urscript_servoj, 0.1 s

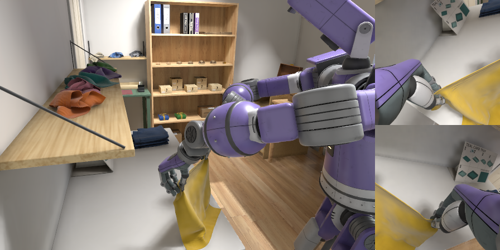R joints 81 35 -83 115 42 -88 96, 453 -51 1021, -5 16 -99, 96 -25 -9, 0, tips 16 43 124, 22 52 126, 4 46 125, -13 47 122. L joints 112 48 -121 96 83 -35 37, 520 167 1022, -13 -10 -99, -94 34 8, 0, tips 17 -39 125, 21 -53 126, 5 -43 123, -13 -47 121. Torso joints 526. Base. Camera 426 844 1460, 10 -94 -33, -99 -11 2
servoj([1.4160, 0.6107, -1.4409, 2.0114, 0.7266, -1.5341, 1.6824]) # right
rq_move(255) # right
set_thumb([0.016, 0.043, 0.124]) # right
set_index([0.022, 0.052, 0.126]) # right
set_middle([0.004, 0.046, 0.125]) # right
set_ring([-0.013, 0.047, 0.122]) # right
servoj([1.9598, 0.8299, -2.1177, 1.6811, 1.4505, -0.6121, 0.6413]) # left
rq_move(255) # left
set_thumb([0.017, -0.039, 0.125]) # left
set_index([0.021, -0.053, 0.126]) # left
set_middle([0.005, -0.043, 0.123]) # left
set_ring([-0.013, -0.047, 0.121]) # left
set_torso([0.526])
set_base([0.000, 0.000, 0.0000])

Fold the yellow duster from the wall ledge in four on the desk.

servoj([1.3883, 0.6060, -1.4498, 1.9122, 0.6973, -1.4504, 1.6319]) # right
set_thumb([0.020, 0.076, 0.106]) # right
set_index([0.018, 0.028, 0.115]) # right
set_middle([0.005, 0.038, 0.119]) # right
set_ring([-0.013, 0.048, 0.122]) # right
servoj([1.8895, 0.7571, -2.0972, 1.5580, 1.4853, -0.5768, 0.5892]) # left
set_thumb([0.020, -0.075, 0.106]) # left
set_index([0.019, -0.029, 0.115]) # left
set_middle([0.005, -0.037, 0.119]) # left
set_ring([-0.013, -0.048, 0.121]) # left
